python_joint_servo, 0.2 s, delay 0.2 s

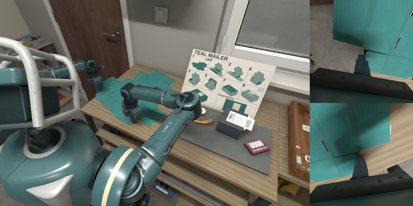R joints 101 19 -105 103 98 -78 104, 406 -28 12, 0 -1 -100, -39 -92 1, 0. L joints 88 47 -89 76 88 -90 7, 549 315 14, 0 1 -100, -38 -92 -1, 0. Torso joints 257. Base. Camera -87 -375 701, 66 30 -69, 39 -92 -2
right.servo_j([1.766, 0.333, -1.829, 1.799, 1.712, -1.356, 1.822])
right.gripper.move(0.000)
left.servo_j([1.544, 0.813, -1.560, 1.321, 1.543, -1.567, 0.117])
left.gripper.move(0.000)
torso.move(0.257)
base.move(0.000, 0.000, 0.000)

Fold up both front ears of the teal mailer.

right.servo_j([1.789, 0.432, -1.850, 1.945, 1.697, -1.324, 1.761])
left.servo_j([1.561, 0.955, -1.584, 1.642, 1.572, -1.560, 0.400])
